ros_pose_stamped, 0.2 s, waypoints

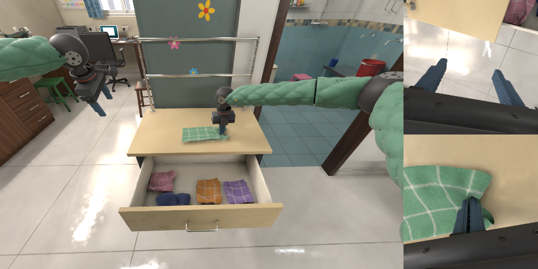R 832 -104 814, 0 -1 -100, 11 -99 1, 2. L 704 372 1051, 30 1 -96, -95 -3 -30, 78. Base. Head 0 39. Camera 148 3 1362, 77 0 -64, 0 -100 0
right_pose: {position: {x: 0.8319, y: -0.1043, z: 0.8137}, orientation: {x: 0.999, y: 0.054, z: 0.001, w: 0.003}}
right_gripper: {position: 0.0019}
left_pose: {position: {x: 0.7037, y: 0.3719, z: 1.0507}, orientation: {x: -0.710, y: 0.689, z: -0.104, w: 0.107}}
left_gripper: {position: 0.0783}
base: {forward: 0.0000, left: 0.0000, turn_left: 0.000}
head: {pan: 0.002, tilt: 0.680}

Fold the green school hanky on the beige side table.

right_pose: {position: {x: 0.8309, y: -0.1019, z: 0.8103}, orientation: {x: 0.998, y: 0.055, z: 0.001, w: 0.006}}
right_gripper: {position: 0.0008}
left_pose: {position: {x: 0.7039, y: 0.3726, z: 1.0500}, orientation: {x: -0.710, y: 0.688, z: -0.107, w: 0.108}}
base: {forward: -0.0001, left: 0.0001, turn_left: 0.000}
